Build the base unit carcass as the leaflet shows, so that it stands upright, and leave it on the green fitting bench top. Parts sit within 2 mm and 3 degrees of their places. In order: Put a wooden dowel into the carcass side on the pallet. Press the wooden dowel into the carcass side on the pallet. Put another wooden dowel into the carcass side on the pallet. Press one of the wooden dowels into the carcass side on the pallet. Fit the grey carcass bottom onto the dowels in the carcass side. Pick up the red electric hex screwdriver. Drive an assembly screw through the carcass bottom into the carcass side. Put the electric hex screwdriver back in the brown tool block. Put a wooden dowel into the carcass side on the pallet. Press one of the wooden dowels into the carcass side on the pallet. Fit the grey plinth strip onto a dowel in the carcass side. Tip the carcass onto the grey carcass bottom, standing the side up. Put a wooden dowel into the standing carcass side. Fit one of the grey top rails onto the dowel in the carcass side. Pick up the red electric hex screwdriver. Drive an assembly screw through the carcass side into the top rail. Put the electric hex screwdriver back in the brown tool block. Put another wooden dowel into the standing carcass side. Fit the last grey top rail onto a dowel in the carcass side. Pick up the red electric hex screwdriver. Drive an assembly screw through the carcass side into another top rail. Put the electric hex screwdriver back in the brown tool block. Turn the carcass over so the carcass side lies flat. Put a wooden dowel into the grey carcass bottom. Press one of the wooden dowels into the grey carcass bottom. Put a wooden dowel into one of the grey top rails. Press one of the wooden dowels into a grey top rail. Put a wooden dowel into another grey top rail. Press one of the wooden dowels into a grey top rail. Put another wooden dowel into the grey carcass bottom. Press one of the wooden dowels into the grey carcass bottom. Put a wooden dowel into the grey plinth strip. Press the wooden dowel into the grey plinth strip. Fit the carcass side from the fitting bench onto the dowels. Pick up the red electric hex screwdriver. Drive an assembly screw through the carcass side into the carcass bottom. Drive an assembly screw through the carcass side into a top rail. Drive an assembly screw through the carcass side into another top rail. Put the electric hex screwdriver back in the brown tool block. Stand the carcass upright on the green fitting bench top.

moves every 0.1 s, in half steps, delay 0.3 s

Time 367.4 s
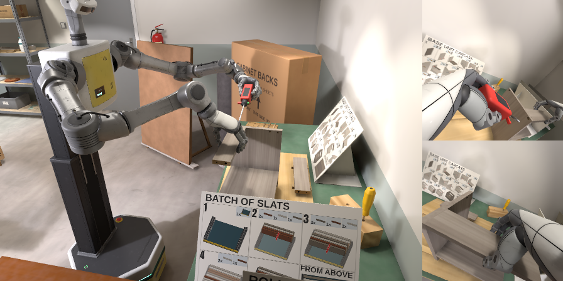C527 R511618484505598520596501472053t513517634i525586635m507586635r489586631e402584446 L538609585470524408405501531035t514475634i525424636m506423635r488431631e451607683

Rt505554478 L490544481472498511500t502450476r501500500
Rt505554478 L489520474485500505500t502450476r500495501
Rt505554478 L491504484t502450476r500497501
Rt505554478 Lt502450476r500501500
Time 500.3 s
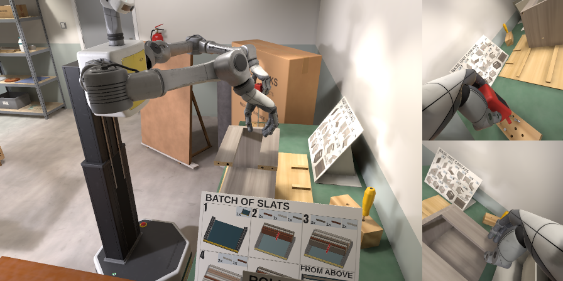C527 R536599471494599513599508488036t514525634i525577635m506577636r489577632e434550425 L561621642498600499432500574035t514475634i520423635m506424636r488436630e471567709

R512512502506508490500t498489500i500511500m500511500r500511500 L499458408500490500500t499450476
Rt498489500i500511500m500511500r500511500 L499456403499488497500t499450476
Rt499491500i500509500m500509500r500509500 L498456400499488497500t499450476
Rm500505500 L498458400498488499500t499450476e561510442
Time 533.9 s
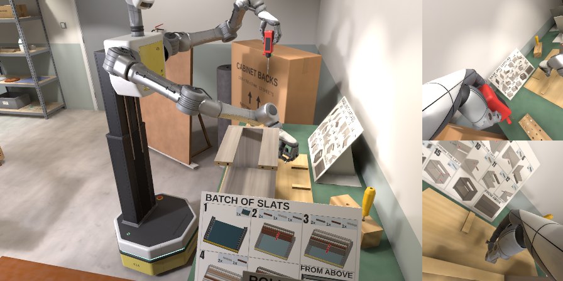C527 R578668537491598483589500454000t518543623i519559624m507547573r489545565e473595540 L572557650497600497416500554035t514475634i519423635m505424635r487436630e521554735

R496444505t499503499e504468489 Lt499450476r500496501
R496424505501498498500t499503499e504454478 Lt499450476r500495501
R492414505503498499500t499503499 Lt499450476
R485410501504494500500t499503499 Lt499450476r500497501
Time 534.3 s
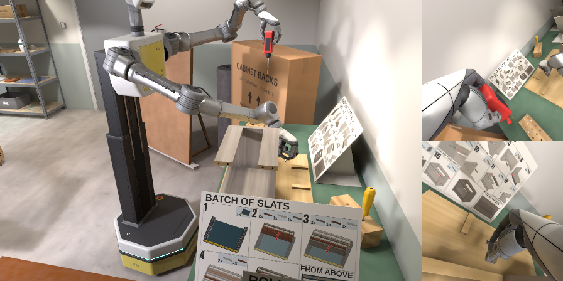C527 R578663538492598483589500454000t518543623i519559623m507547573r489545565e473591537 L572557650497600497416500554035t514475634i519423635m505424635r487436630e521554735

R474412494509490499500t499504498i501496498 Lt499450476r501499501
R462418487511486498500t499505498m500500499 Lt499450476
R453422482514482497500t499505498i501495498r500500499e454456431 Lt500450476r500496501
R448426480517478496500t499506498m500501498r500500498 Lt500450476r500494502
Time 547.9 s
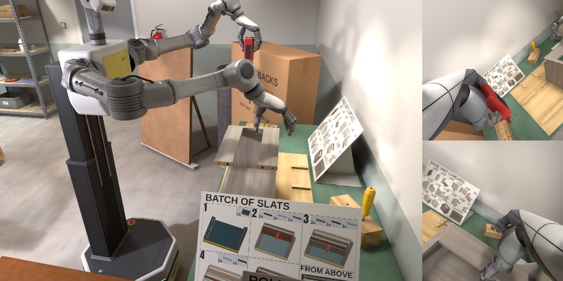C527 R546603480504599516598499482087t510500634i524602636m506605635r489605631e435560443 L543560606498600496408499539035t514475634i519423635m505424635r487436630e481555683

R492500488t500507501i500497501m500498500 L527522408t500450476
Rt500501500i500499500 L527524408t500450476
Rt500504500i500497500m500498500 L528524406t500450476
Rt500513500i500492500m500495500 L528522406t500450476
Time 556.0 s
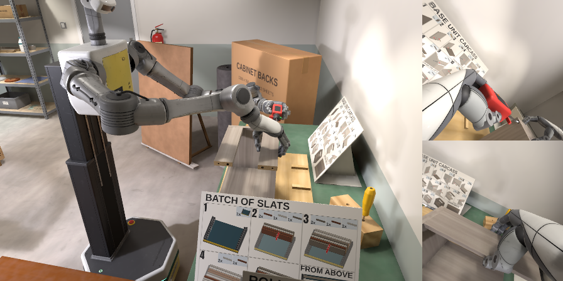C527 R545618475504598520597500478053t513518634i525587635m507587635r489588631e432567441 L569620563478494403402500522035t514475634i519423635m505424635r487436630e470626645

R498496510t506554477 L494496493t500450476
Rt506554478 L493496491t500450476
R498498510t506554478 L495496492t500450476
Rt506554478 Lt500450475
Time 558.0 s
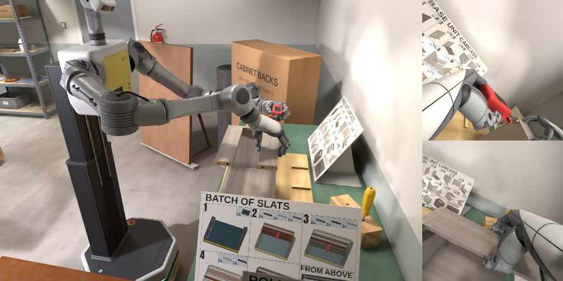C527 R545618476505598520597500478053t513517634i525586635m507587635r489588631e432568441 L569620562478494403403499522035t514475634i519423635m505424635r487436630e470626645

Rt506554477 Lt500450476
Rt506554477 Lt500450476
Rt506554478 Lt500450476
Rt506554478 L497496501t500450476
R498498506499500502500t506554478 L496494499t500450476
Rt506554477 L494494498t500450476
R497498507501500503500t506554478i497468492 L493496495t500450476
R498498510t506554478 L492496493t500450476
R500498511501500503500t506554478 L491494490t500450476
R499498513t506555477r501492499 L492492488t500450476
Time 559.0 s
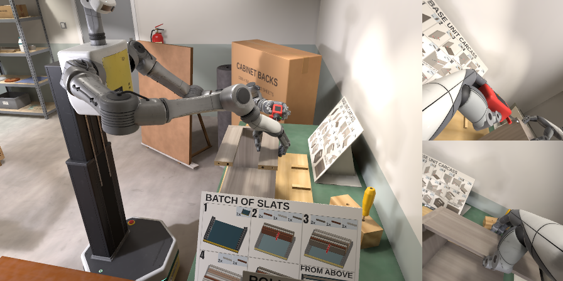C527 R545618476504598520597500477053t513517634i525586635m507587635r489587631e432567441 L569620562478494403403499522035t514475634i519423635m505424635r487436630e470626645

R499498513503500503500t506555477 L492494488499500497500t500450476
Rt506555477 L491494486t500450475
Rt506555477 Lt500450476
R499498513501500503500t506555477 L491492486t500450476
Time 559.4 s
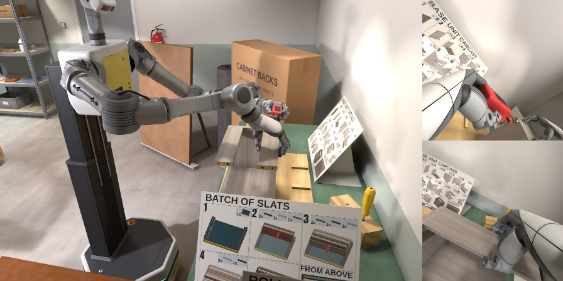C527 R545618476503598520597502477053t513517634i524586635m507587635r489587631e433567442 L568620562478494403402499522035t515475633i519423635m505424635r487436630e470627645

Rt506555477 Lt500450476
R499498513503500503500t506555477 Lt500450476
Rt506555477 L490494487t500450476
Rt505555477 Lt500450476
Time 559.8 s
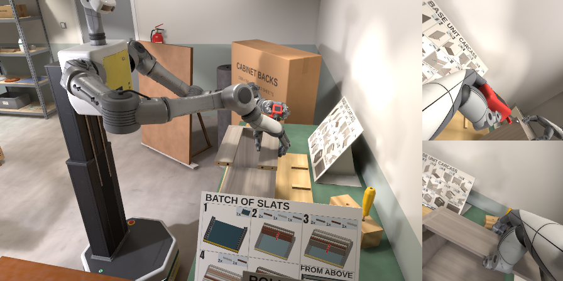C527 R545618476502598520597503477053t513517634i524586635m507587635r490587631e433567442 L568619561478494403402500522035t515474633i519422635m504424635r487436629e470627645

Rt505555477m500482496 Lt500450476
Rt505555477r500492499 Lt500450476
Rt505555477 Lt500450476
Rt505555477 Lt500450476
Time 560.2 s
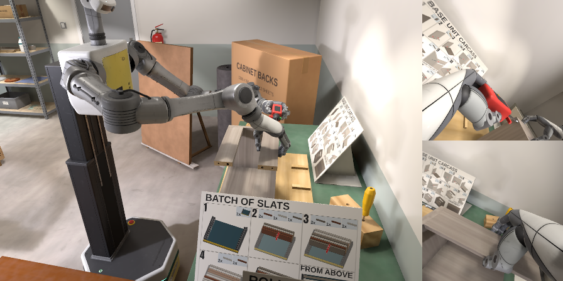C527 R545618476501598521597503477053t513517634i524586635m507587635r490587631e433567442 L568619561479494403402499522035t515474633i519422635m504424635r487436629e470627645

Rt505555477 Lt500450476
Rt505555477 Lt500450476
Rt505555477 Lt500450476
Rt505555477 Lt500450476
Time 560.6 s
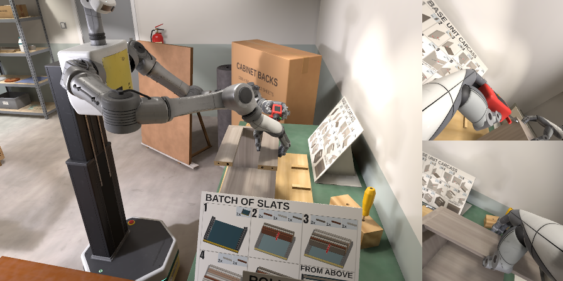C527 R545618476501598521597503477053t513517634i524586635m507587635r490587631e433567442 L568619561479494403402499522035t515474633i519422635m504424635r487436629e470627645

Rt505555477 L494494489t500450476
R498498512501500503500t505555477 L492494488t500450476
Rt505555477 L492494488t500450476
R499498513t505555477 L492496488t500450476
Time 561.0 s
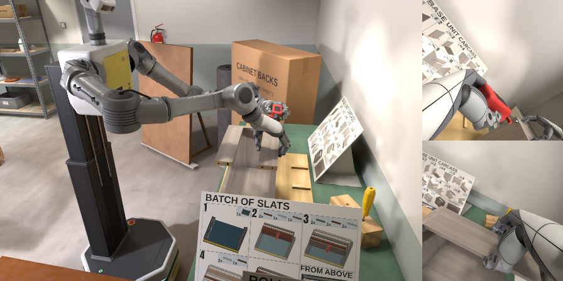C527 R545618476501598521597503477053t513517634i524586635m507587635r490587631e433567442 L568619561479494403402499522035t515474633i519422635m504424635r487436629e470627645

R499498513503500503500t505555477 Lt500450476
R499498513502500505500t505555477 L492494488t500450476
Rt505555477 Lt500450476r501496501
Rt505555477 Lt500450476
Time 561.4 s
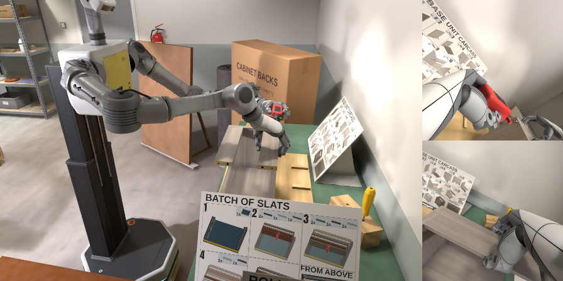C527 R545618476501598521597504477053t513517634i524586635m507587635r490587631e434567442 L568620560479494403402499522035t515474633i519422635m504424635r487436629e470627645

Rt505555477 Lt500450476i503535487
Rt505555477 L491494490t500450476r501498501
Rt505555477 Lt500450476i500533488r500500501
Rt505555477 Lt499449476i494527491m499521492r501504499
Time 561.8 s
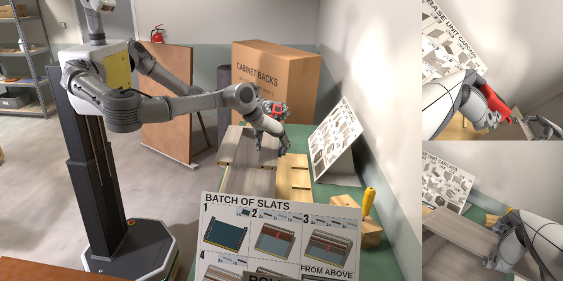C527 R545618476500598521597505477053t513517634i524586635m507587635r490587631e434567443 L568619560478494403402499522035t515474633i519422635m504424635r487436629e470627645

Rt505555477 Lt499449476r501500500
Rt505555477 Lt499449476i496529490m499520492r501495501
Rt505555477 Lt499449476
Rt505555477 L492494493500500496500t499449476r500499500
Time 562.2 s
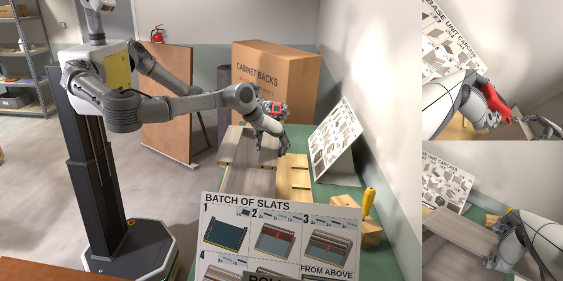C527 R545618476500598521597505477053t513517634i524586635m507587635r490587631e434567443 L568619560478494403402499522035t514475633i527423636m506424635r488436630e470627645

Rt505555477 Lt499449476r500506498
Rt505555477 Lt499449476r500507498
Rt505555477 L493496491t499449476r500504499
R498498510502500505500t505555477 L492496488t499449475r500495502
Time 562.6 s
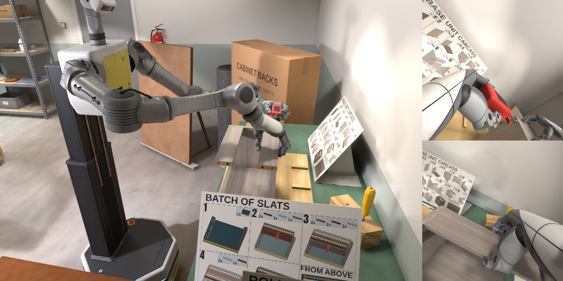C527 R545618476500598521597505477053t513517634i524586635m507587635r490587631e434567443 L568619559479494402402499522035t514475633i527423636m506424635r489433630e470627645

Rt505555477 L492494488t499449475r500492503
R499498513t505555477m499482496 L492494488t499449475r500493502
Rt505555477 Lt499450476r500499500
R498498512502498505500t505555477 L492494488t499450476r500503499
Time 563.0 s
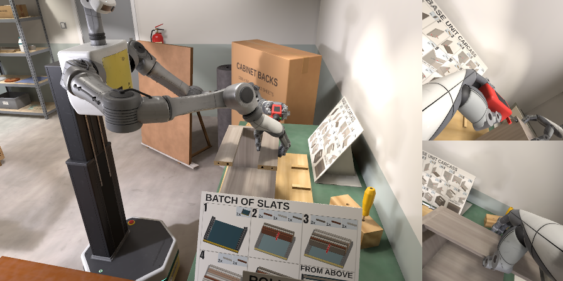C527 R545618476499598521597506477054t513517634i524586635m507587635r490587631e434566443 L568620559479494402402499521035t514475633i527423636m506424635r489436630e470627645

Rt505555477 L492494488t499450476m499519493r500506498
R499498513502500505500t505555477 L492494488t499450476r500504499
Rt505555477 Lt499449476r500499500
Rt505555477 Lt498449476r500496501
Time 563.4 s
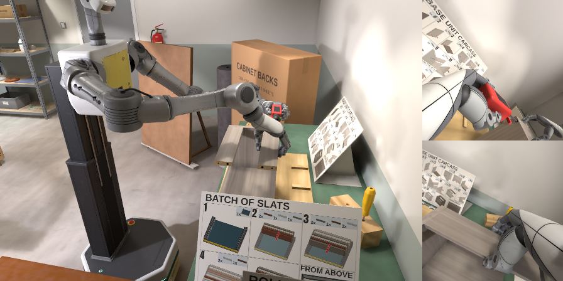C527 R545618476498598521597506478054t513517634i524586635m506587635r489587631e435566443 L568620559479494402402499521035t514475633i527423636m506424635r489433631e470627644

Rt505555477 Lt498449476
Rt505555477 Lt498450476i496530489r501501500
Rt505555477 Lt498450476r501503499
Rt505555476 L491492490t498450476r500502499
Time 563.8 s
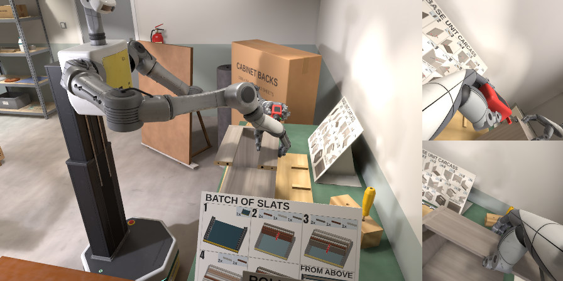C527 R545618476498598521597507478054t513517634i524586635m506587635r489587631e435566443 L568620559479494402402498521035t514475633i527423636m505424635r489434630e470627644

Rt505555476 Lt498450476r500499500
Rt505555476 Lt498449476
Rt505555477 Lt498450476r500501500
Rt504555477 Lt498450476m501519493r500502499
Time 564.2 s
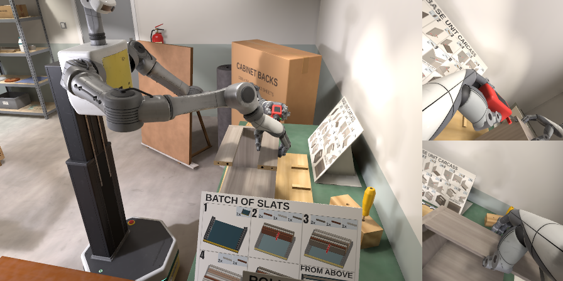C527 R545618476498598521597507478054t513517634i524586635m506587635r489587631e435566443 L567619558479494402402498521035t514475633i526423636m505424635r489435630e470627644

Rt504555476 Lt498450476
Rt504555476 L493494491t498450476r501500500
Rt504555476 L492494488t498450476r500501500
R498500512502500505500t504555476 Lt498450476
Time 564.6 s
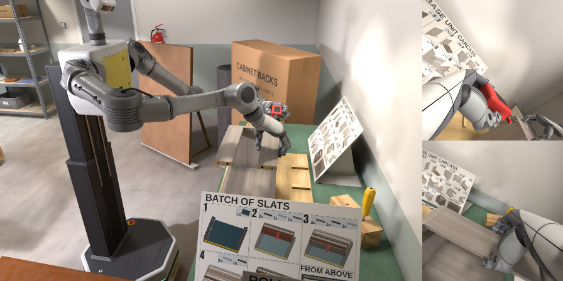C527 R545618476498598521597507478054t513517634i524586635m506587635r489587631e435566443 L567619558479494402402498521035t514475633i526423636m506424635r489435630e470627644

R498500512504500506500t504555476m500483496 Lt498450476
R499498513t504555476 L492494488t498450476i496531489r500499500
Rt504555476 Lt498450476
R499498513502500505500t504555476 Lt498450476
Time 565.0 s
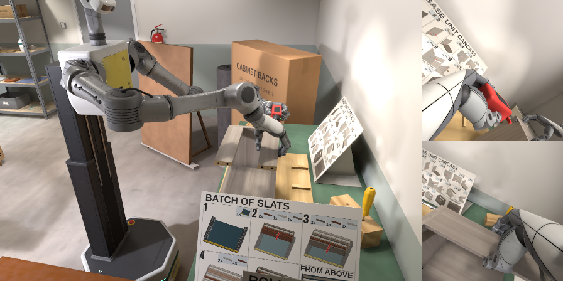C527 R545618476498598521597507477054t513517634i524586635m506587635r489587631e435566443 L567620558479494402402498521035t514475633i526423636m506424635r489435630e470627644

R498498512502500507500t504556477i498469493 L490492487t498450476r500502499
Rt504556477 Lt498450476
Rt504556477 Lt498450476r501503499
Rt504556476 Lt498450476
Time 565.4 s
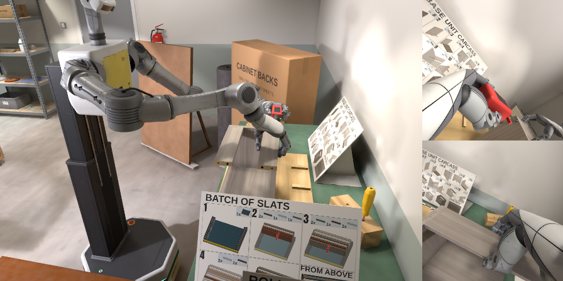C527 R545618476497598522597508477054t513516634i524586635m506586635r489587631e435566444 L567620558479494402402498521035t514475633i526423636m506424635r489435630e470627644

Rt504556476 Lt498450476r500501500
Rt504556477 Lt498450476r500500501
Rt504556477 Lt498450476r500499501
Rt504556477 Lt498450476r500497501
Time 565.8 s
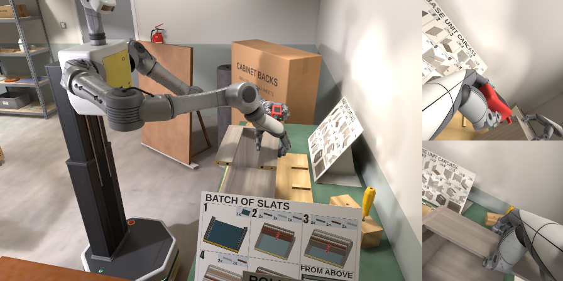C527 R545618476497598521597508477054t513516634i524586635m506586635r489587631e435566444 L567620557479494402402498521035t514475633i526423636m506424635r489436629e470627644

Rt504556477 Lt498450476r500496501
Rt504556476 Lt498450476
Rt504556476 Lt498450476r500499500
Rt504556476 Lt498450476r500501499
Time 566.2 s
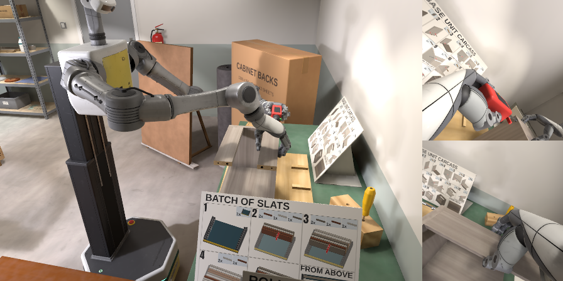C527 R545618476497598521597508477054t513516634i524586635m506586635r489587631e435566444 L567620557479494402402498521035t514475633i526423636m506424635r489435630e470627644

Rt504556476r500493499 L492492488t498450476r500502499e507494488
R499500513t504556476 L491492486t498450476r500502499
Rt504556476 L491494486t498450476r500503499
R499498514t504556476 L489494483t498450476r500501500
